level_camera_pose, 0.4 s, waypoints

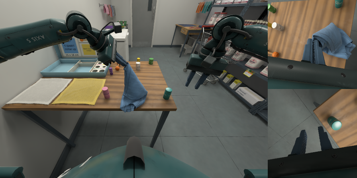R 259 250 307, -5 100 -2, -91 -4 41, 28. L -50 192 401, 54 75 37, 0 44 -90, 2. Base. Head 0 42. Camera 409, 0 67 74, 100 0 0
R565563327495600498409496541028 L488548350554575537500544410002 B500500500 E500500

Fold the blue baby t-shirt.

L488545352557574536501543410005
